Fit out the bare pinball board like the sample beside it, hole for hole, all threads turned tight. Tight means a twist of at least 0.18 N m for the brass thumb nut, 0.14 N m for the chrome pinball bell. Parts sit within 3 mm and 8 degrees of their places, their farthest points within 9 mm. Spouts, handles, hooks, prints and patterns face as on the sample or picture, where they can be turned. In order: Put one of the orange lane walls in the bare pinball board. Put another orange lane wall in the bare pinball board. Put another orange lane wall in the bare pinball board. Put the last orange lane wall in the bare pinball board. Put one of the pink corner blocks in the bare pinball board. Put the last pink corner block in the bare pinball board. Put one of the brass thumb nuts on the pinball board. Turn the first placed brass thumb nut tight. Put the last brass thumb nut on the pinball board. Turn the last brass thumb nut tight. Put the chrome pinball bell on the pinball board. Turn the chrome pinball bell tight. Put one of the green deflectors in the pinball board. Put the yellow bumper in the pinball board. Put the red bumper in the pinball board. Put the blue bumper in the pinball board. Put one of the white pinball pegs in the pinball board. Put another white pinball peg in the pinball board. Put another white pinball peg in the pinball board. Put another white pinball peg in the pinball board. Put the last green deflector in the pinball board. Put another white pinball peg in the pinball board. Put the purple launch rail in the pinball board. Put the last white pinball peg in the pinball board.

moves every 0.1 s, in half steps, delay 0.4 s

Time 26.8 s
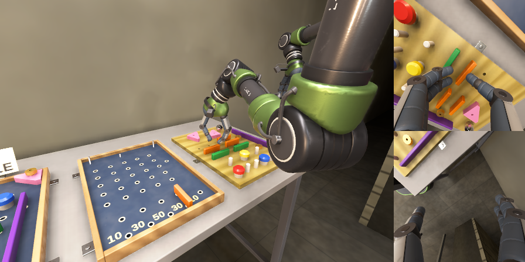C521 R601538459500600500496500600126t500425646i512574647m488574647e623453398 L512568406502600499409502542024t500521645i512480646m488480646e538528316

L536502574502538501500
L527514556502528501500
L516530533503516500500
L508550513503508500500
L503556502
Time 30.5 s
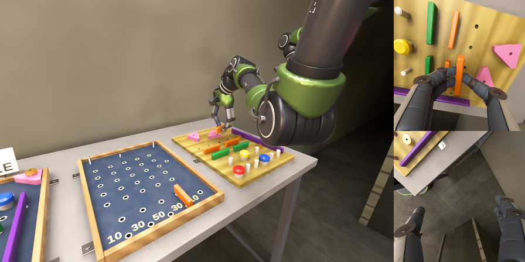C521 R601538459500600500496500600126t500425646i512574647m488574647e623452399 L521564428501600500432500574006t500511644i512488646m488488646e537526329

L453500400498454499500
L453498400498454499500
L453498400498456499500
L453498400498456499500t500481491m500519491
L452500402498456499500
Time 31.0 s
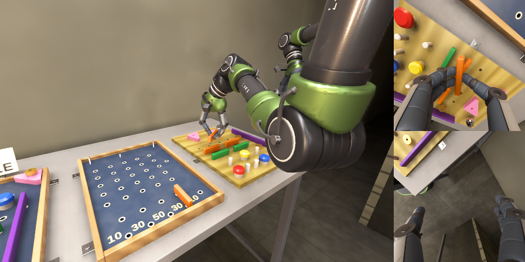C521 R601538459500600500496500600126t500425646i512574647m488574647e623453398 L509564405502600500410502544006t500511644i512488646m488488646e538529314

L450500401498456499500
L452498402498456499500
L453498400498456499500
L453498400498456499500
L453500400498456499500
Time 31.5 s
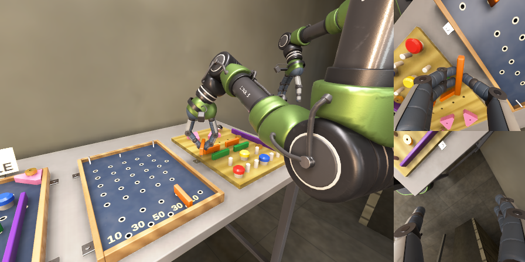C521 R601538459500600500496500600126t500425646i512574647m488574647e623453398 L498564383504600501401504510006t500511644i512488646m488489646e540529301

L453500400498454499500
L453500400500456500500
L454504406500458500500
L458512414500462500500
L466528430500468500500
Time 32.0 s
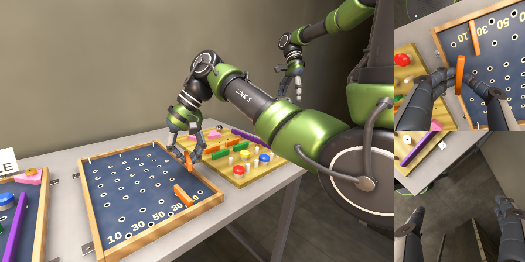C521 R601538459500600500496500600126t500425646i512574647m488574647e623453398 L488564363505600502402505480006t500512644i512488646m488489646e547528293

L477546452500478500500
L488552472497488500500
L496544488
L499526494
hold
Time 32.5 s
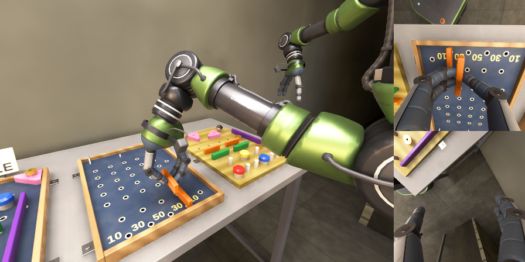C521 R601538459500600500496500600126t500425646i512574647m488574647e623453398 L477566341505600504415507447006t500512644i512488646m488489646e554527293

L501502498
hold
hold
hold
L501500498
